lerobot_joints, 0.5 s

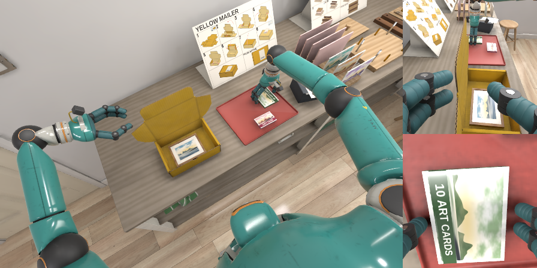R joints 67 50 -48 44 74 -84 -85, 586 -423 822, 0 1 -100, 3 100 1, 93, tips 0 -55 146, 12 55 147, -12 55 147. L joints 72 47 -24 55 119 -89 20, 596 169 1100, 2 -91 -42, -100 -1 -2, 36, tips 0 27 146, 12 -26 147, -12 -26 147. Torso joints 476. Base. Camera 158 70 1609, 45 -15 -88, -48 -87 -11
{"right_j1.pos": 67.5, "right_j2.pos": 50.3, "right_j3.pos": -48.3, "right_j4.pos": 43.7, "right_j5.pos": 73.7, "right_j6.pos": -84.0, "right_j7.pos": -85.1, "right_grip.pos": 74, "right_thumb_x.pos": 0.0, "right_thumb_y.pos": -54.9, "right_thumb_z.pos": 145.7, "right_index_x.pos": 11.5, "right_index_y.pos": 55.1, "right_index_z.pos": 146.6, "right_middle_x.pos": -11.5, "right_middle_y.pos": 55.3, "right_middle_z.pos": 146.7, "left_j1.pos": 71.5, "left_j2.pos": 47.4, "left_j3.pos": -23.6, "left_j4.pos": 55.4, "left_j5.pos": 118.7, "left_j6.pos": -89.1, "left_j7.pos": 20.3, "left_grip.pos": 29, "left_thumb_x.pos": 0.0, "left_thumb_y.pos": 27.4, "left_thumb_z.pos": 145.6, "left_index_x.pos": 11.5, "left_index_y.pos": -25.9, "left_index_z.pos": 146.6, "left_middle_x.pos": -11.5, "left_middle_y.pos": -25.7, "left_middle_z.pos": 146.5, "t1.pos": 476.1, "forward.pos": 0.0, "left.pos": 0.0, "turn_left.pos": 0.0}

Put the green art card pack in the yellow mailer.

{"right_j1.pos": 67.0, "right_j2.pos": 50.0, "right_j3.pos": -48.3, "right_j4.pos": 43.5, "right_j5.pos": 73.5, "right_j6.pos": -83.1, "right_j7.pos": -85.1, "right_grip.pos": 67, "right_thumb_x.pos": 0.0, "right_thumb_y.pos": -51.1, "right_thumb_z.pos": 145.5, "right_index_x.pos": 11.5, "right_index_y.pos": 49.5, "right_index_z.pos": 146.5, "right_middle_x.pos": -11.5, "right_middle_y.pos": 49.6, "right_middle_z.pos": 146.7, "left_j1.pos": 71.6, "left_j2.pos": 47.3, "left_j3.pos": -23.6, "left_j4.pos": 55.2, "left_j5.pos": 118.7, "left_j6.pos": -89.1, "left_j7.pos": 20.2, "left_grip.pos": 29, "left_thumb_x.pos": 0.0, "left_thumb_y.pos": 27.5, "left_thumb_z.pos": 145.8, "left_index_x.pos": 11.5, "left_index_y.pos": -26.2, "left_index_z.pos": 146.6, "left_middle_x.pos": -11.5, "left_middle_y.pos": -25.9, "left_middle_z.pos": 146.5, "t1.pos": 475.8, "forward.pos": 0.0, "left.pos": -0.1, "turn_left.pos": 0.0}
